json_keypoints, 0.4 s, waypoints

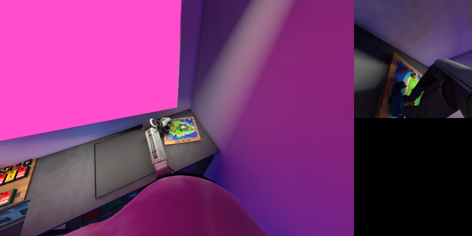R 653 162 59, 2 -37 -93, 99 -10 6, 1, tips 20 42 148, 21 69 151, 8 54 76, -13 51 67. Base. Head 9 50. Camera 107 12 868, 64 10 -76, 15 -99 0
{"arm": {"points": [650.2, 206.5, 170.7, 642.4, 163.5, 58.4, 662.9, 161.4, 59.7], "thumb": [19.8, 41.7, 148.5], "index": [21.4, 69.3, 150.6], "middle": [8.0, 53.7, 75.5], "ring": [-13.4, 51.3, 67.2]}, "base": [0.0, 0.0, 0.000], "head": [0.150, 0.868]}

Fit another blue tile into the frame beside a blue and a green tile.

{"arm": {"points": [645.1, 206.1, 170.1, 642.2, 164.1, 57.3, 662.1, 163.2, 58.9], "thumb": [21.4, 53.0, 145.4], "index": [23.4, 58.2, 146.1], "middle": [7.9, 53.9, 76.2], "ring": [-13.3, 50.5, 67.7]}, "base": [0.1, 0.0, -0.001]}
